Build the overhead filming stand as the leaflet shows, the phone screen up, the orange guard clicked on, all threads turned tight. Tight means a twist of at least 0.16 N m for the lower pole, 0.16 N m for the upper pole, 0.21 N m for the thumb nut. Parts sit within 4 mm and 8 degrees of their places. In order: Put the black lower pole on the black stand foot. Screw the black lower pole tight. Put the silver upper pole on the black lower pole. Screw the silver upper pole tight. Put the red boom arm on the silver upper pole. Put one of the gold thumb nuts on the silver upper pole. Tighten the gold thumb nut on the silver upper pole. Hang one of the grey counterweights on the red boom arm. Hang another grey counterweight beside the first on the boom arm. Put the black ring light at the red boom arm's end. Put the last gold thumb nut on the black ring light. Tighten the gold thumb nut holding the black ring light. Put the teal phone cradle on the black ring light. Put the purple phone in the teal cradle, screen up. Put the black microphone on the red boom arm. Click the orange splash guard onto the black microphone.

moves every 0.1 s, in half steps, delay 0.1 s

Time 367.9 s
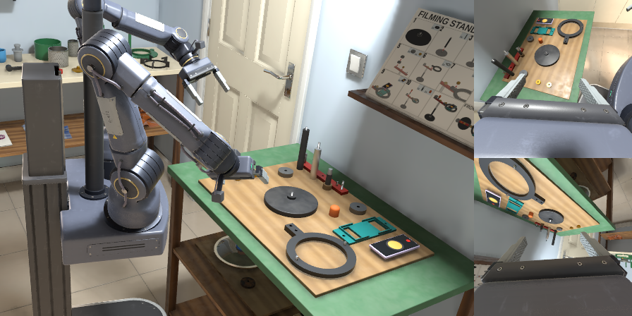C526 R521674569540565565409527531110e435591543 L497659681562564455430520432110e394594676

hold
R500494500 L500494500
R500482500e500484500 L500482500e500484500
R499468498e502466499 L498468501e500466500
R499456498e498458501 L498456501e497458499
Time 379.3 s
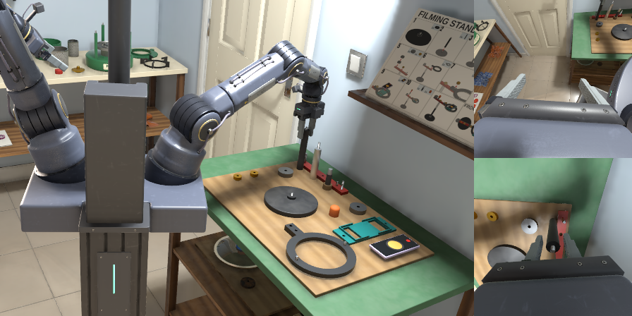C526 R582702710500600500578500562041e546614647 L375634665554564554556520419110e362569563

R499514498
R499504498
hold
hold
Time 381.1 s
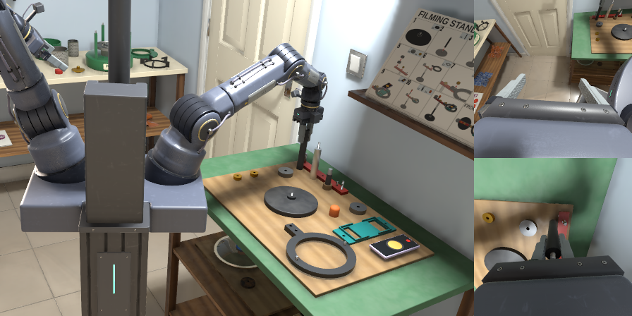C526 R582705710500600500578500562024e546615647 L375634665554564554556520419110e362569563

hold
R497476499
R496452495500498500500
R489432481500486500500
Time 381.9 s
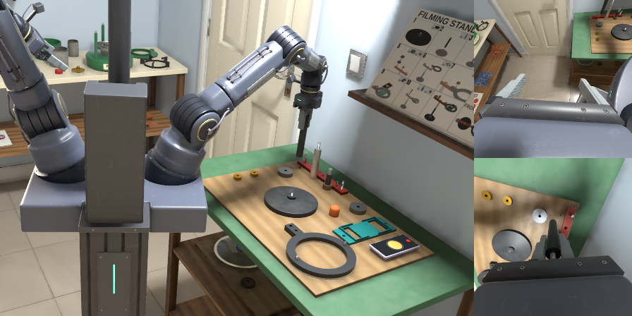C526 R576685698501600501561499579024e543596633 L375634665554564554556520419110e362569563

R456456410498462501500
R458468404498462501500
R462478401498462501500
R467492399500464500500
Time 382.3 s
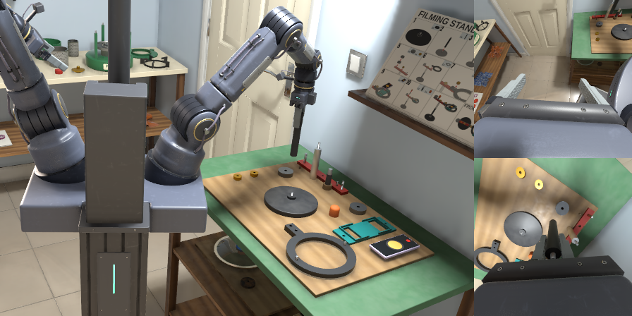C526 R567678678501600500536500593024e534581618 L375634665554564554556520419110e362569563

R473504397500462500500
R480516399498462501500
R485524397499462503500
R491534405501466502500
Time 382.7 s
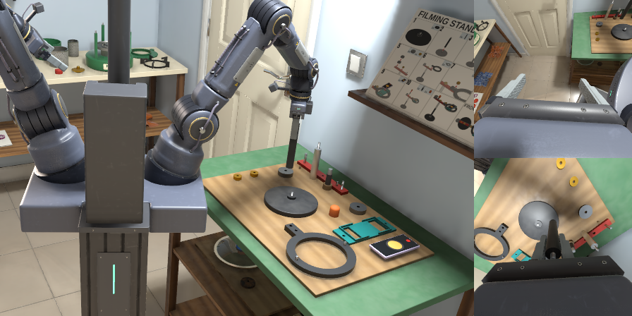C526 R563681656500600500508500600024e525573608 L375634665554564554556520419110e362569563

R494540421500468500500
R495540446500474500500
R497534469500482500500
R500520487500490500500
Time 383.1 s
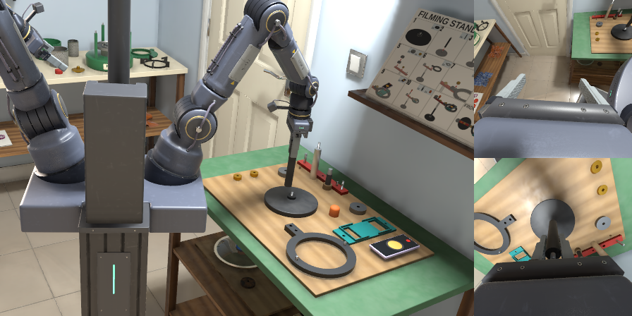C526 R562690643500600501489499599024e525573606 L375634665554564554556520419110e362569563

hold
hold
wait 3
R500500500
hold
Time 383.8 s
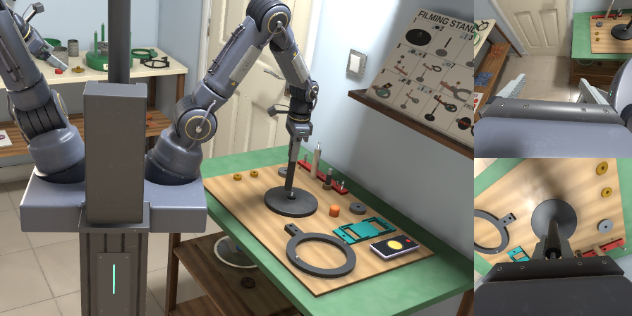C526 R562691643500600501487499599024e526573606 L375634665554564554556520419110e362569563

R500498500
hold
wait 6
R504500500
R509502501
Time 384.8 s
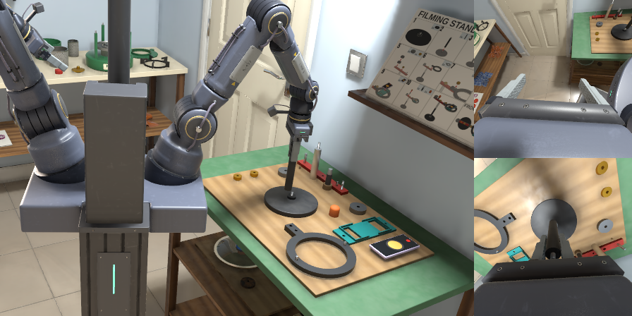C526 R563691643500600501487499599024e526574607 L375634665554564554556520419110e362569563

R515504501498500501500
R518504502
R516504503
R511502502
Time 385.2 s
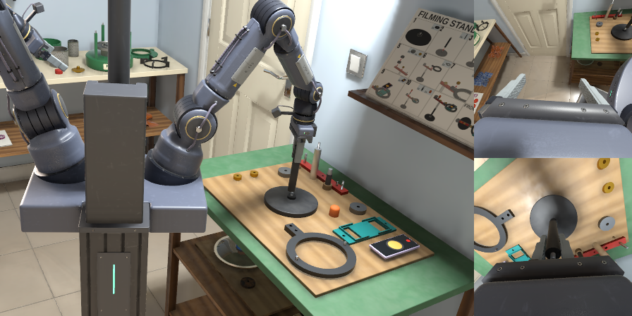C526 R566692644499600500487500599024e529576607 L375634665554564554556520419110e362569563

R506502500
R502506499
R499506498
R499506498
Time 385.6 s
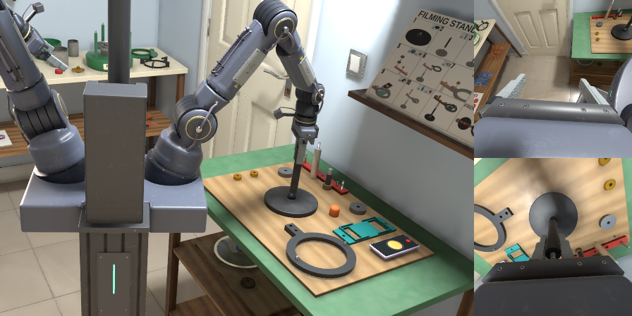C526 R567694644499600500487500599024e531576608 L375634665554564554556520419110e362569563

R499506498
R497506499
R497510499
R499514498
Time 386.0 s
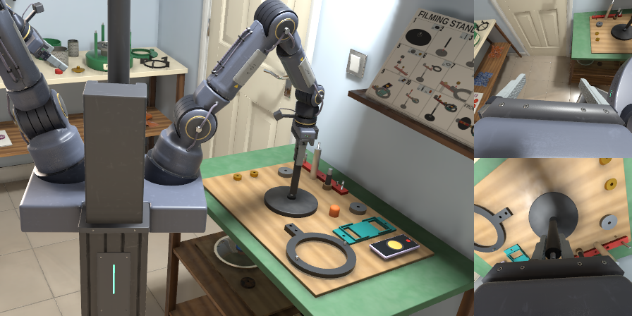C526 R567694644500600500487500599024e531577608 L375634665554564554556520419110e362569563

R499516498500498500500
hold
hold
R500500500
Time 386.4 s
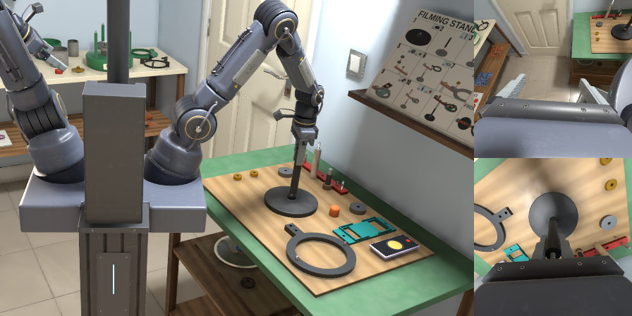C526 R567694644500600500486500599024e531577608 L375634665554564554556520419110e362569563

R496484500
R480478497
R466482493
R473490495
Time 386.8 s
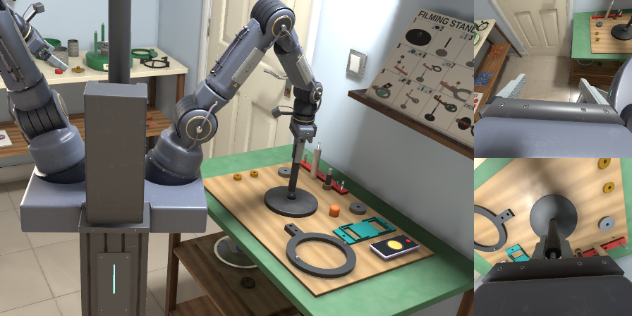C526 R563691643500600500486500599024e527574607 L375634665554564554556520419110e362569563

hold
hold
hold
hold
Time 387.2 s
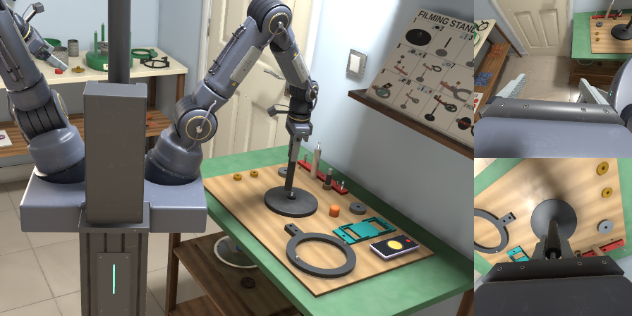C526 R562691643500600500486500599024e526574607 L375634665554564554556520419110e362569563

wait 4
R504498500
R509500501
R515502501
R519504499
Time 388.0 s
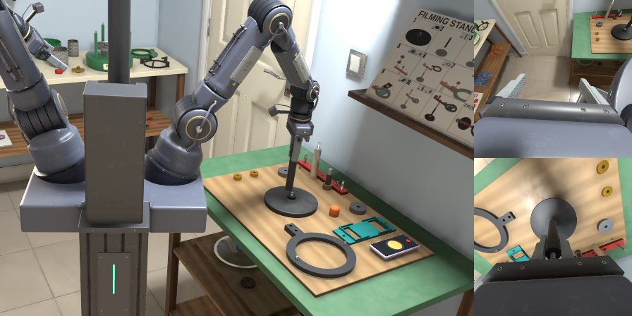C526 R564691644500600500486500599024e528574607 L375634665554564554556520419110e362569563

R517504500502502499500
R511502500
R506502500
R502504499
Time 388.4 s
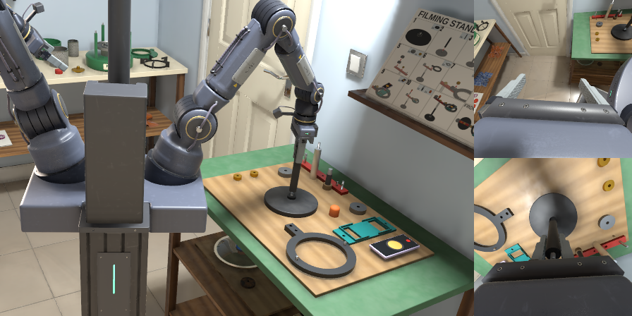C526 R567692644500600500487500599024e530576607 L375634665554564554556520419110e362569563

R498506501
R497508499
R497508499
R499506498
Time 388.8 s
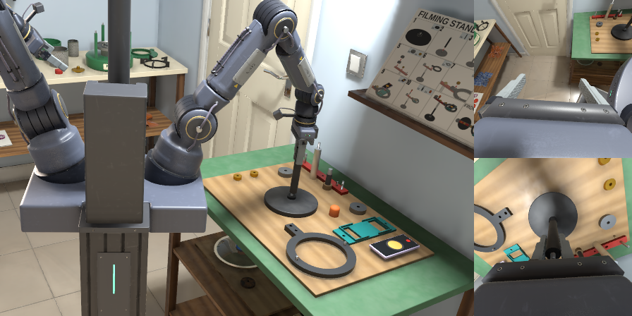C526 R567694644500600500487500599024e531577608 L375634665554564554556520419110e362569563

R500506500
R501508497
R499506498
hold
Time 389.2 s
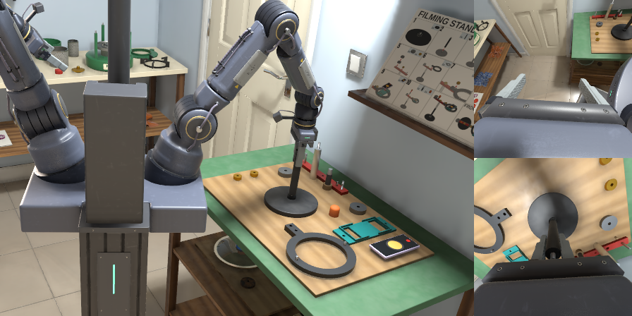C526 R567696644500600500487500599024e532577608 L375634665554564554556520419110e362569563

hold
hold
R503498497500544500500e501500497
R500498496500588500500
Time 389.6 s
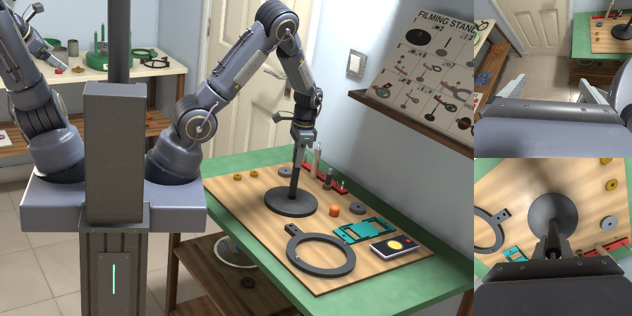C526 R567696644500600500491500600024e532577608 L375634665554564554556520419110e362569563

R500498496500604500500
R500498494500606500500
R500498494500608500500
R497498492500606500500
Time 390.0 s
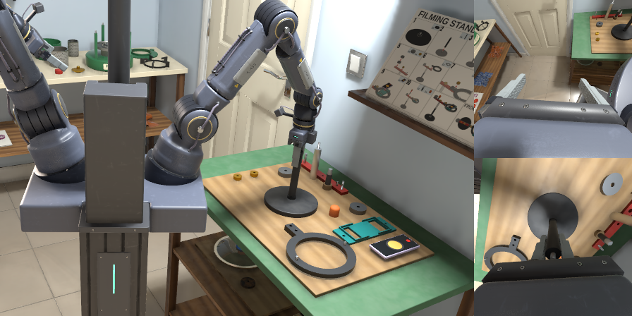C526 R567696645500600500563500578024e531577610 L375634665554564554556520419110e362569563

R497498492500608500500
R495498493500608500500
R493498492500606500500
R493498492500606500500
